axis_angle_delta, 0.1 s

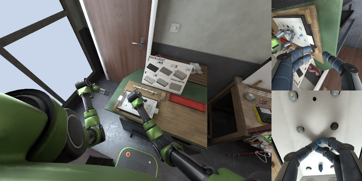R 524 138 885, 0 0 -100, -100 9 0, 0, tips 0 -6 144, 12 16 146, -12 1 143. L 504 411 965, 30 -63 -72, 32 77 -54, 26, tips 0 22 145, 12 -21 147, -12 -21 147. Base. Camera 103 24 1710, 55 17 -82, 29 -96 0

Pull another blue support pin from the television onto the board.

right position: -0.1 0.0 -0.1; thumb: 0.0 1.5 -0.8; index: 0.0 -1.6 -0.6; middle: 0.0 -0.6 -0.3
left position: 0.0 0.0 0.0; gripper: 2.6; thumb: 0.0 0.0 0.0; index: 0.0 0.0 0.0; middle: 0.0 0.0 0.0
base: 0.0 0.0 0.0
